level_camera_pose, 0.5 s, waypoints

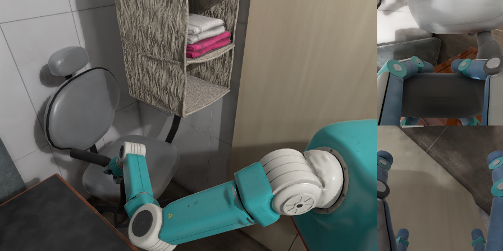R 477 857 622, 1 100 7, -75 -4 66, 126, tips 0 -73 123, 72 0 123, 0 72 123, -72 0 123. L -284 700 687, -49 79 37, 86 36 36, 31, tips 0 26 119, 20 0 119, 0 -18 119, -16 0 119. Camera 1438, 0 57 82, 100 0 0
R619714406501600507425496566126t500500500i500500500m500500500r500500500 L429675422451579537586536536031t500500500i500500500m500500500r500500500

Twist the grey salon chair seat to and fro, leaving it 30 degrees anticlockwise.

R619714405500600507425496566126 L452672426441578520571537560016t500484494i476500485m500525483r523500484
